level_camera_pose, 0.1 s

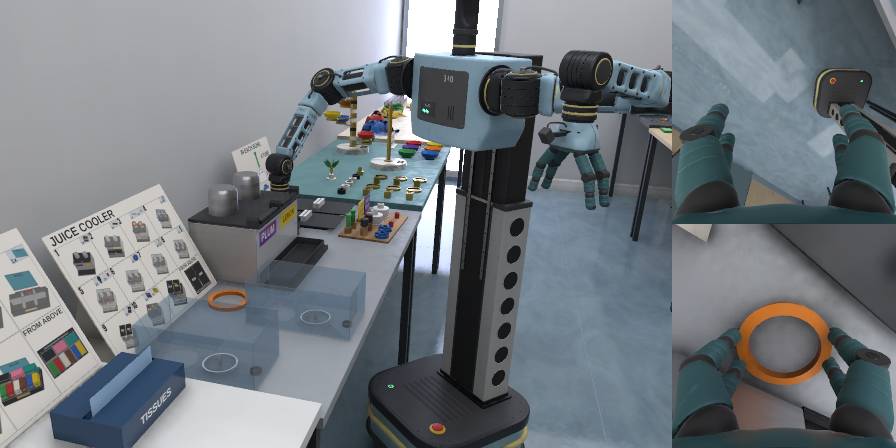R -173 662 1828, -1 100 0, 95 1 32, 88, tips 19 -51 131, 19 53 132, -19 52 132, -19 -52 132. L 437 300 1062, 0 100 0, -50 0 87, 112, tips 19 66 131, 19 -66 131, -19 -66 131, -19 66 131. Base. Camera 677, 1 33 94, 100 -2 0
R457666707499600500595501532088t500500500i500500500m500500500r500500500 L609575515500600500450500587112t500500500i500500500m500500500r500500500 B500500500

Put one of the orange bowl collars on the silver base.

R457661707499600500595501532073t499521500i500465498m500465498r500534498
